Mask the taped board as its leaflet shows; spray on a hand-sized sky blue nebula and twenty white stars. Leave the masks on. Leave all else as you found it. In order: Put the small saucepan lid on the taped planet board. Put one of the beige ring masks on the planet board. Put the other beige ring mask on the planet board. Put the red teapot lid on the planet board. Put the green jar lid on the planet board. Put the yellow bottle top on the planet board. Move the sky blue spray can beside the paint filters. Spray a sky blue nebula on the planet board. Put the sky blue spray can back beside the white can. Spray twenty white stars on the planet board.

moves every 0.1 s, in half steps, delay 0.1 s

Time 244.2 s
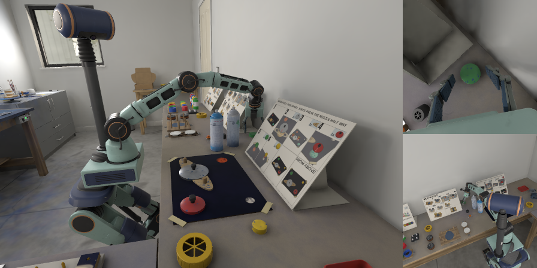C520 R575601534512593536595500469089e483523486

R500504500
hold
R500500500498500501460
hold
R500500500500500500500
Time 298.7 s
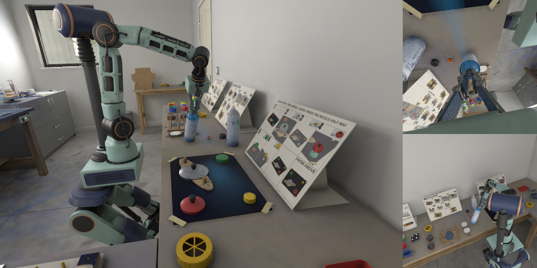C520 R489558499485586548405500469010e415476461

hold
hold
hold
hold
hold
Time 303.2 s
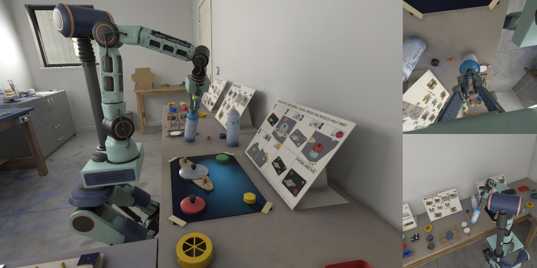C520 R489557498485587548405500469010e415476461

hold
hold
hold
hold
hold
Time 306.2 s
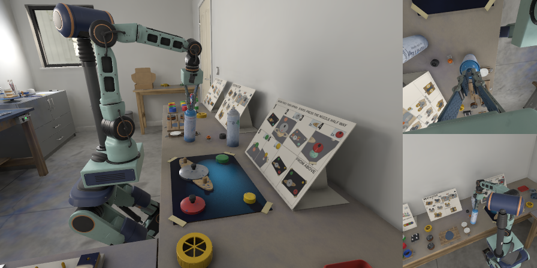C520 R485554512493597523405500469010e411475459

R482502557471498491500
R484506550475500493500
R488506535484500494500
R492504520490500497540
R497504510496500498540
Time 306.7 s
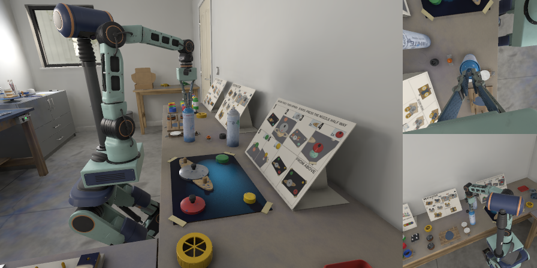C520 R481554525500600501405500469010e414476467

R500502503500500500540
R500500500501500502540
R500500500500500500540
R500500500500500500538
hold
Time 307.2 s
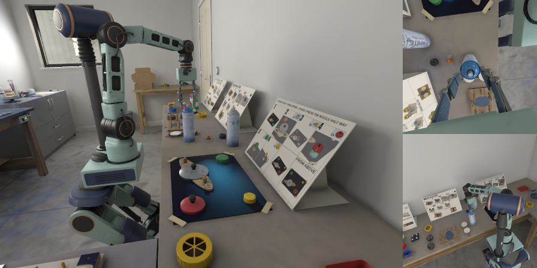C520 R481554525500600500405500469066e414476468

hold
hold
hold
hold
hold
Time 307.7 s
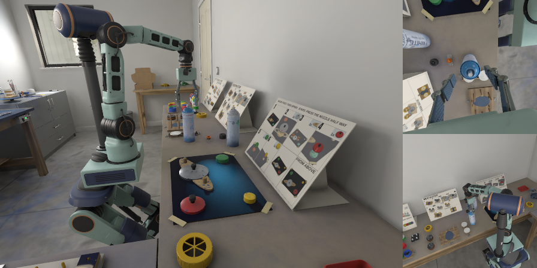C520 R481554525500600500405500469082e414476468

hold
hold
hold
hold
hold
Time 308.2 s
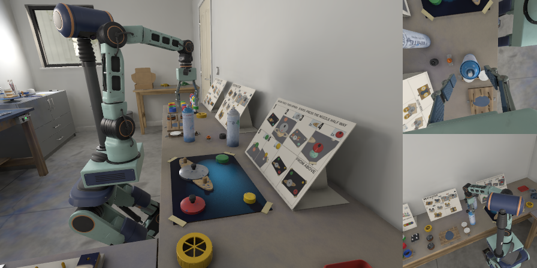C520 R481554525500600500405500469082e414476468

hold
hold
hold
hold
hold
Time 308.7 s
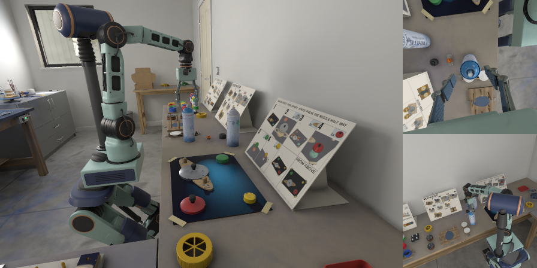C520 R481554525500600500405500469082e414476468

hold
R500510500500498500500
R500522500500494500500
R498540501500490500500
R498556501500486500500
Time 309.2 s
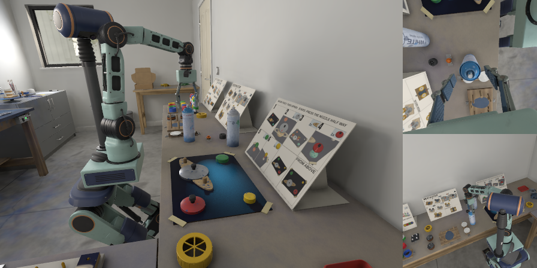C520 R481558525500600500406500466082e415476468

R500564500500484500500
R500562500500484500500
R498546501502488499500
R498528501502492499500
R499512498500496500500
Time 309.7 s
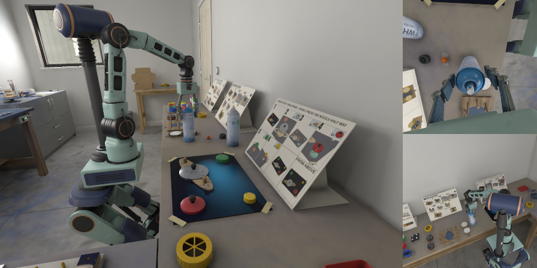C520 R480572526500600500411500454082e416476471

hold
hold
R500498500500500500472
hold
hold
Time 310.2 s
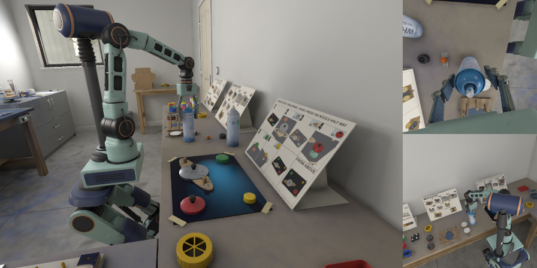C520 R480573525500600500412500453082e417476472

hold
hold
hold
hold
hold
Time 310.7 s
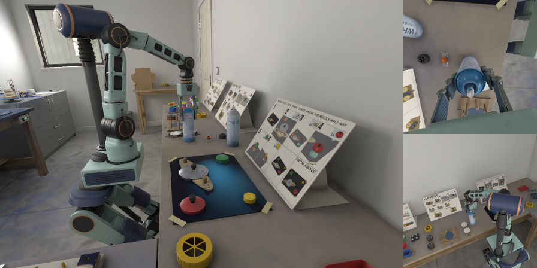C520 R480573525500600500412500453065e417476472

hold
hold
hold
hold
hold
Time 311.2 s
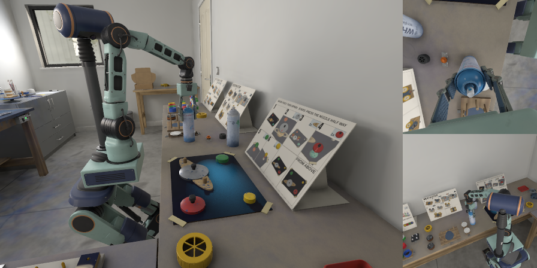C520 R480573525500600500412500453065e417476472

hold
hold
R502488499
R507476495500496500500
R520466483502486499500
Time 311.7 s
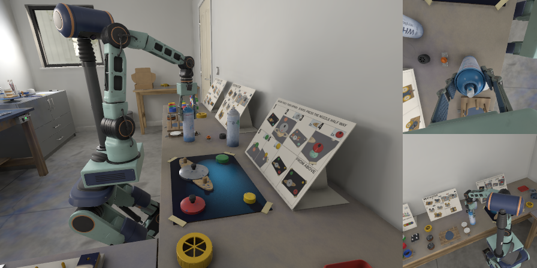C520 R481572525500600500412499452065e417476472

R534464471502478499500
R547470459500470500500
R554484452500466500500
R557494450500464500500
R557496450499464498500e517506517
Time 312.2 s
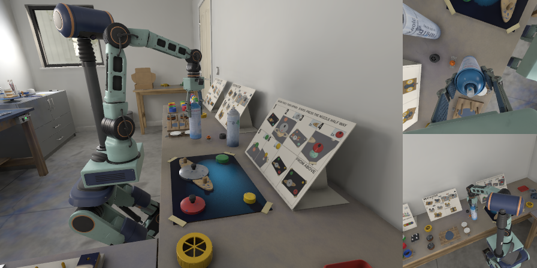C520 R492565515499600500427500432065e418476471

R559498451499462498500
R557498452500462497500
R557500450500464497500
R555502449500462500500
R556506451500462500500
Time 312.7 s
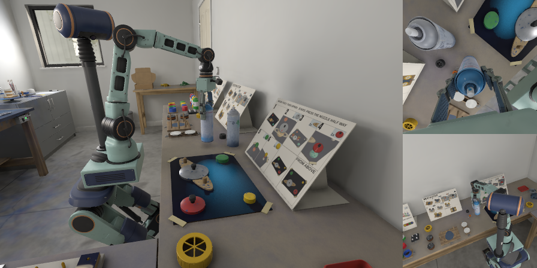C520 R507565502500600500455500411065e424478475

R554512455499466498500
R542524463500474497500
R527532476499482498500
R512528489
R503522498499498498517
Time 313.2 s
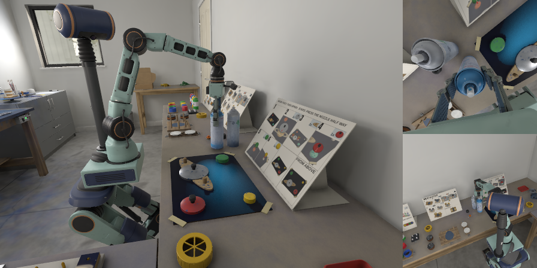C520 R518571492500600500479500402065e434481479

R498512501
hold
hold
hold
hold
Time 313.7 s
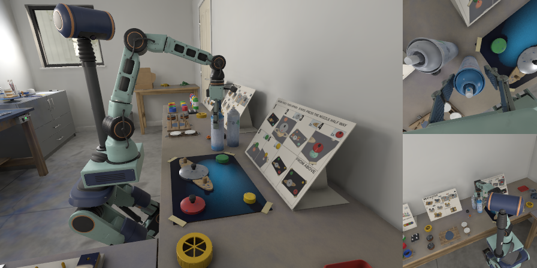C520 R518574492500600500479500402082e434481479

hold
hold
hold
hold
hold
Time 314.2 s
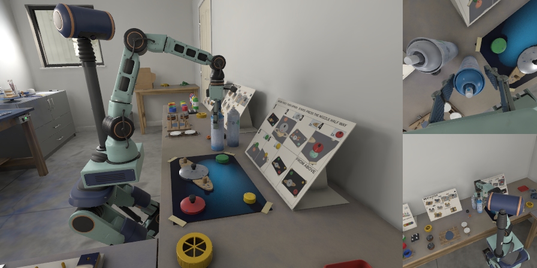C520 R518574492500600500479500402082e434481479

hold
hold
hold
hold
hold
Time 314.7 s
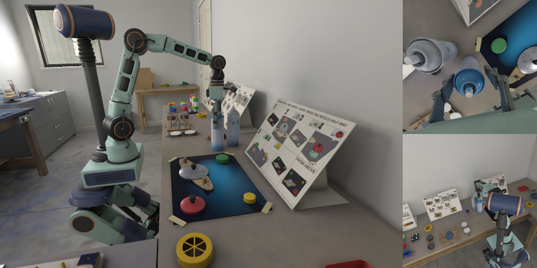C520 R518574492500600500479500402082e434481479

hold
hold
hold
hold
hold
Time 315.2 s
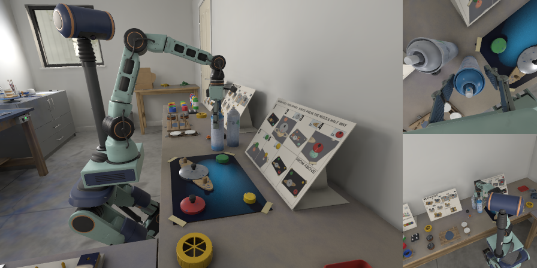C520 R518574492500600500479500402082e434481479

hold
hold
hold
hold
hold
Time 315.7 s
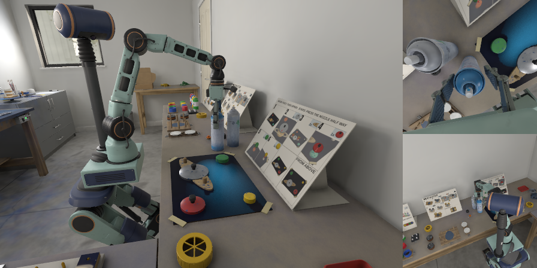C520 R518574492500600500479500402082e434481479

hold
hold
hold
hold
hold
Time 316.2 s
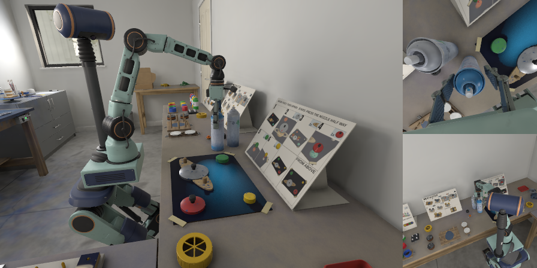C520 R518574492500600500479500402082e434481479

hold
hold
hold
R500488500
R500474500
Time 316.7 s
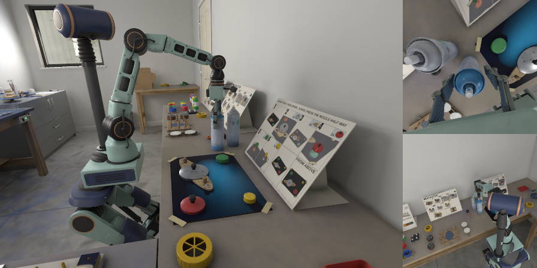C520 R518573492500600500479500402082e434481479

R500450500
R503430500
R511416502
R525412507501500502492
R550428516
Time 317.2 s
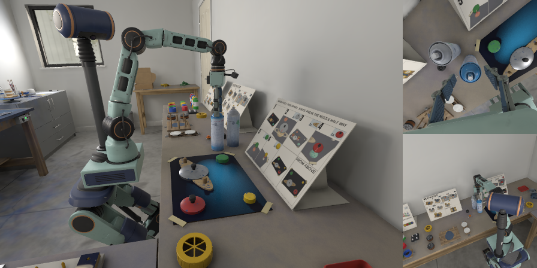C520 R520556493501600500478500402082e433481478

R572452525500500500477
R571480531498502501500
R558494530500504500477
R545500532500506500500
R531500534500504500487
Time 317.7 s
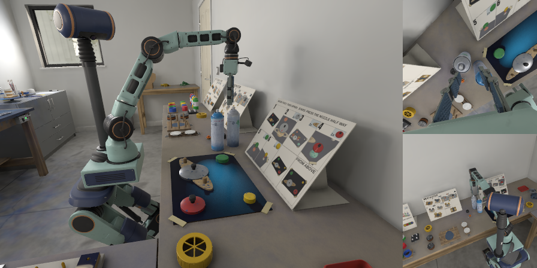C520 R536546499500600500476500403047e449489485

R524504530502504499500
R516506518
R509506509
hold
hold
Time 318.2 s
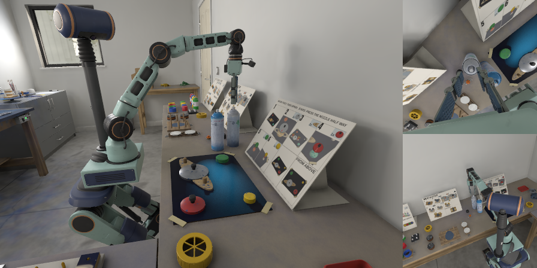C520 R540547505500600500474500404040e456494488

hold
hold
hold
hold
hold
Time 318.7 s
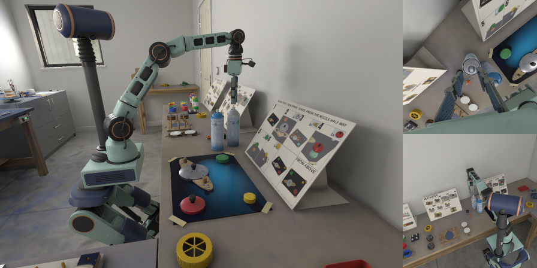C520 R540547505500600500474500404040e456494488

hold
hold
hold
hold
hold
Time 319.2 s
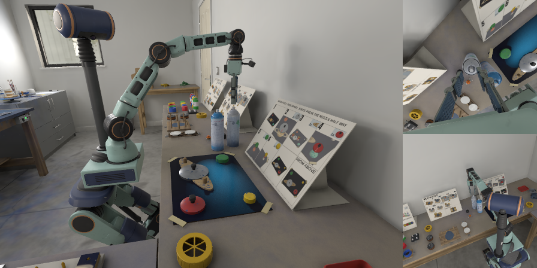C520 R540547505500600500474500404040e456494488

hold
hold
hold
hold
hold
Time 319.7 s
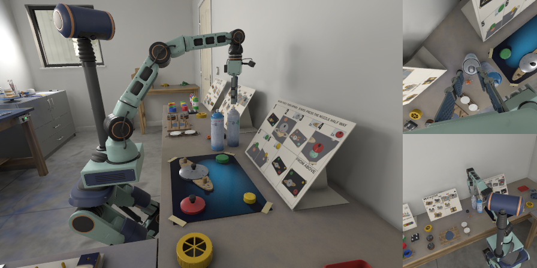C520 R540547505500600500474500404040e456494488

hold
hold
hold
hold
hold
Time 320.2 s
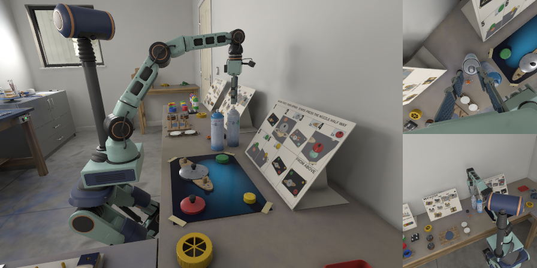C520 R540547505500600500474500404040e456494488

hold
hold
hold
hold
hold
